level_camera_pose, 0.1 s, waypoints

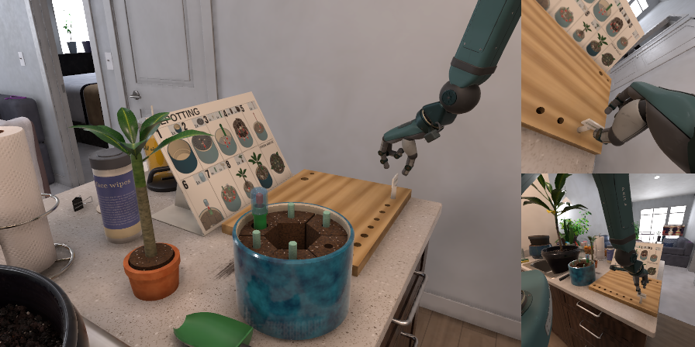R 332 337 896, 6 98 17, -68 -9 73, 21, tips 15 22 124, 15 72 125, 6 43 74. Base. Camera 1358, -1 36 93, 100 3 0
R583584474506598517432491573021t500500500i500500500m500500500 B500500500

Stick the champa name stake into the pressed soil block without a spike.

R583584474506598517432491572020t500501500
